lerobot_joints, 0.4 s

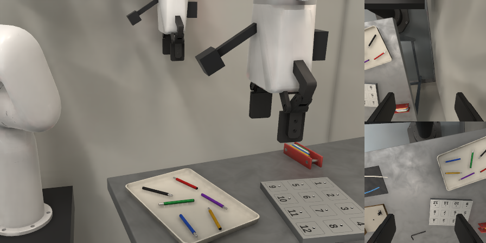R joints 28 6 12 96 -1 78 -138, 459 -12 229, 0 0 -100, 4 100 0, 89. L joints -48 -19 23 118 8 80 153, 424 465 250, 0 0 -100, 0 100 0, 89. Camera 220 -472 395, 22 92 -32, 97 -24 1
{"right_j1.pos": 27.6, "right_j2.pos": 6.2, "right_j3.pos": 11.6, "right_j4.pos": 96.1, "right_j5.pos": -1.2, "right_j6.pos": 77.8, "right_j7.pos": -138.3, "right_grip.pos": 100, "left_j1.pos": -48.1, "left_j2.pos": -19.4, "left_j3.pos": 23.2, "left_j4.pos": 117.7, "left_j5.pos": 7.6, "left_j6.pos": 80.3, "left_j7.pos": 152.5, "left_grip.pos": 100}

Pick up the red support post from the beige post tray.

{"right_j1.pos": 33.7, "right_j2.pos": 15.1, "right_j3.pos": 14.3, "right_j4.pos": 88.3, "right_j5.pos": -3.6, "right_j6.pos": 77.2, "right_j7.pos": -115.1, "right_grip.pos": 85, "left_j1.pos": -48.1, "left_j2.pos": -19.4, "left_j3.pos": 23.2, "left_j4.pos": 117.7, "left_j5.pos": 7.6, "left_j6.pos": 80.3, "left_j7.pos": 152.6, "left_grip.pos": 100}
